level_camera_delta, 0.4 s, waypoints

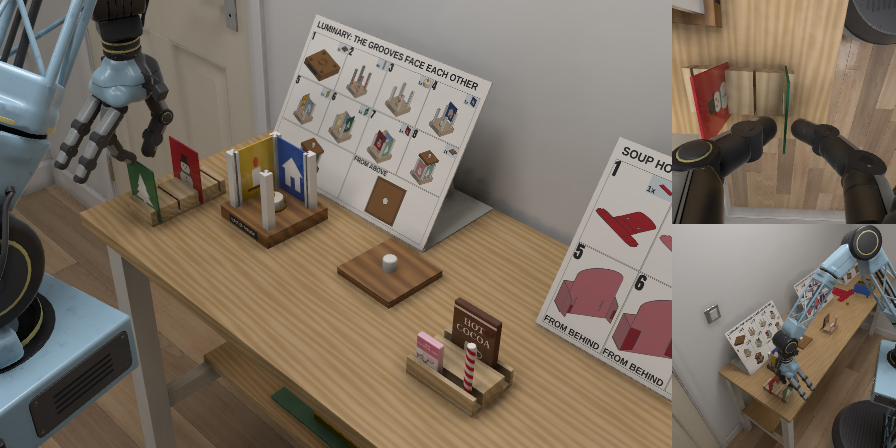R -344 735 1297, 0 100 0, -73 0 -69, 13, tips 0 -19 176, 30 124 157, 0 17 178, -30 125 157. Camera 875, 0 57 82, 100 1 0

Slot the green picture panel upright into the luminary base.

R499525500500500500501t500500500i500500500m500500500r500500501
